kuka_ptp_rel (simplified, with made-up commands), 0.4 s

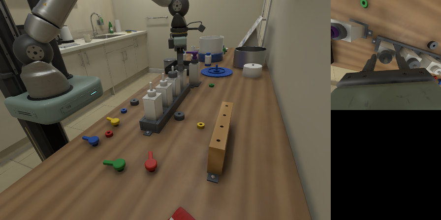R joints -60 38 -40 96 29 57 168, 502 283 129, 0 0 -100, 36 -93 0, 56. Torso joints 493. Base. Camera 730 -422 330, -35 80 -49, 93 37 -7

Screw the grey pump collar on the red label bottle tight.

PTP_REL {A1 5.18, A2 -2.38, A3 8.00, A4 0.11, A5 -6.20, A6 -1.78, A7 -28.73}
